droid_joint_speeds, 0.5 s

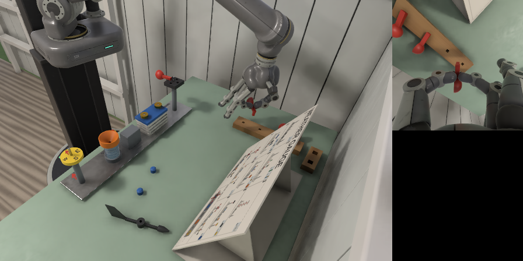R joints -46 63 -37 59 12 83 112, 679 342 99, -4 0 -100, -56 -83 2, 3, tips 0 -15 158, 30 96 175, 0 11 160, -30 103 174. Torso joints 758. Base. Camera 1083 -320 665, -53 51 -68, 67 74 4

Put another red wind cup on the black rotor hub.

[0.01, -0.34, 0.29, 0.42, -0.39, -0.19, -1.34, 1.00, 0.000, 0.000, 0.000, 0.000, -0.002, 0.001, 0.000, 0.000, 0.000, 0.000, 0.000, 0.000, 0.000, 0.000, 0.000, 0.000]
